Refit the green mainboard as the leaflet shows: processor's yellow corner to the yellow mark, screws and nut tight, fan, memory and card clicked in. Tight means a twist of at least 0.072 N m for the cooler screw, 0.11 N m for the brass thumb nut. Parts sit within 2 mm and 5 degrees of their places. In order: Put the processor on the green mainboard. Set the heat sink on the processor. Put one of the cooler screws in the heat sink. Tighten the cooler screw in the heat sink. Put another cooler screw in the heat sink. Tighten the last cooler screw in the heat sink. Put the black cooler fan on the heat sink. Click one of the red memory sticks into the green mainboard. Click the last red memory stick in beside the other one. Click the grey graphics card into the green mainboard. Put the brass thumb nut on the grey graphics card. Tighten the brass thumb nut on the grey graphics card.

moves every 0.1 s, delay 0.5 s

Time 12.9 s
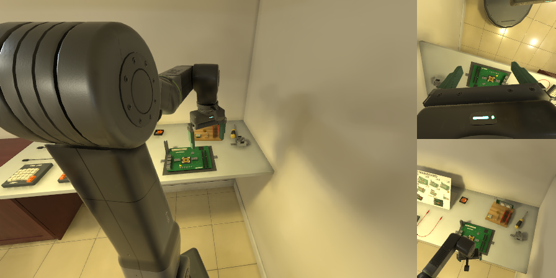C535 R498592378500600500412500452110e473514291

hold
B503498500
B509492500
R499500501 B519484500
B528477500
R500501503 B536470500
B542465500
B546462500
B549460500
B549459500
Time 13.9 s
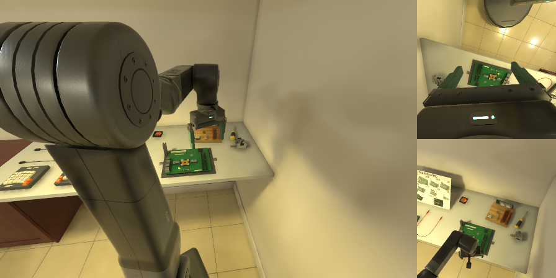C534 R498592378500600500412500452110e473514292

B548460500
B545463500
B540467500
B533472501
B525479501
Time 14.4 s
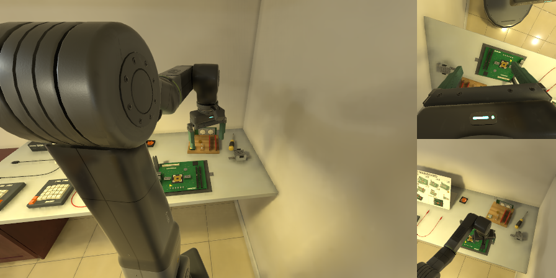C535 R498592378500600500412500452110e473514291

B516487500
B507494499
hold
hold
hold
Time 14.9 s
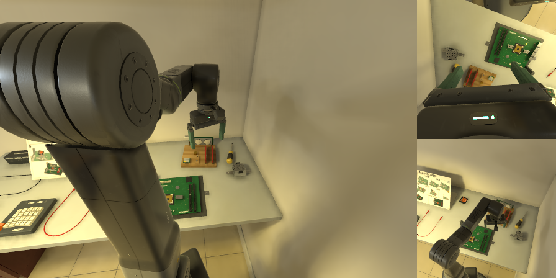C535 R498593378500600500412500452110e472514290

hold
hold
hold
R490500513500503500460
R479502529500507500460
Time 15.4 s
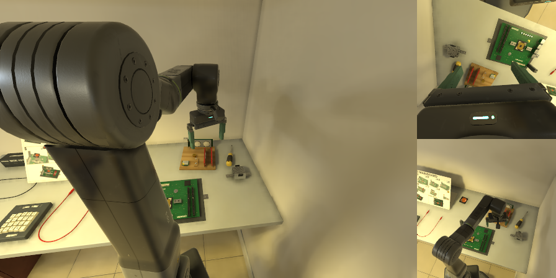C534 R498592378500600500412500452110e473514291

R469507542500512500460
R465511548500515500500
R464518549500517500460
R465526547501517500465
R468535543501515500500
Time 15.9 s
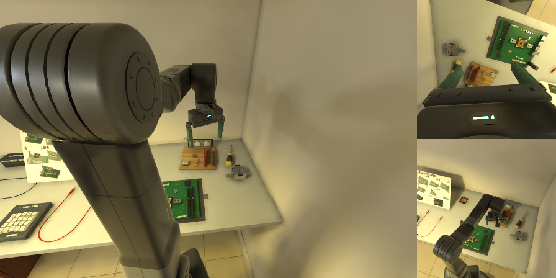C534 R493593384500600500410500456110e473515296

R473543537501512501500
R479551530501509501500
R483557522501506500500
R489560515501504500500
R493558509
